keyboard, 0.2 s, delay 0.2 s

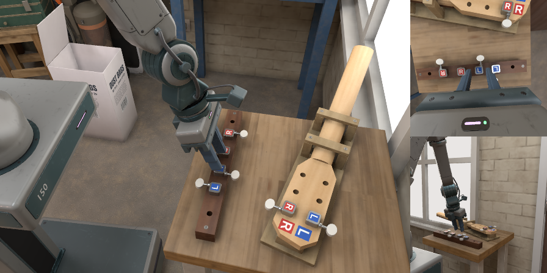R 9 507 417, 32 94 -8, -23 0 -97, 34. Camera 588, -2 73 68, 100 3 0

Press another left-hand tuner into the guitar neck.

> f5
